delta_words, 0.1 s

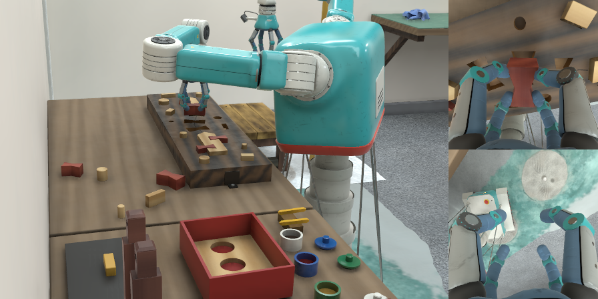R 158 418 2074, 2 100 0, 95 -2 31, 60, tips 0 -36 123, 36 0 123, 0 37 123, -37 0 124. L -73 502 1665, 0 100 -1, -71 1 71, 36, tips 0 24 123, 27 0 123, 0 -26 123, -23 0 122. Base. Camera 599, 1 36 93, 100 -3 0

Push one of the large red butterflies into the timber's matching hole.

R right 0 close 1t500500500i501500501m500500500r500500500 L left 1 down 17 away 1 tipnear 6 tipright 2 close 15t500467478i456500467m500545465r542500466
